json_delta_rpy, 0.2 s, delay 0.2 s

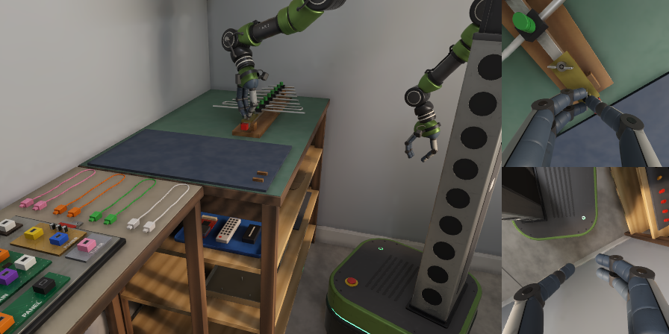R 103 -221 673, 12 0 -99, 99 0 12, 30, tips 0 -24 146, 12 23 147, -12 23 147. L 537 286 879, 0 0 -100, -95 31 0, 0, tips 0 9 145, 12 -7 146, -12 -5 146. Base. Camera -284 1235 1260, 59 -69 -42, -76 -65 0

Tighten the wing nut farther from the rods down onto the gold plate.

{"left": {"position": {"x": -1.2, "y": -0.1, "z": 0.1}, "rotation": {"roll": -0.4, "pitch": 0.1, "yaw": -20.2}}}
